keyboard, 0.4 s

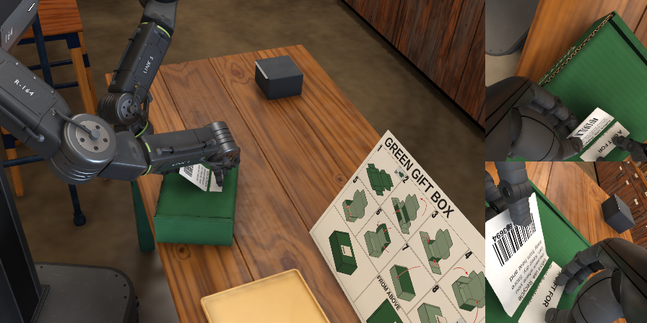R -28 887 995, 7 100 0, 6 0 100, 24, tips 13 21 104, 19 58 105, 5 58 105, -8 34 56, -18 33 50. L -115 852 997, 91 41 -4, 41 -91 -12, 3, tips 13 -31 104, 20 -47 106, 6 -46 106, -9 -36 47, -18 -35 43. Base. Camera 1759, 2 64 76, 100 -3 0

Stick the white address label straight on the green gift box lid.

L> a21 r6 w9 k1 q7 j5 z17 thumb 0 8 0 index 0 -13 -1 middle -1 -14 -1 ring 0 0 4 little 0 2 4
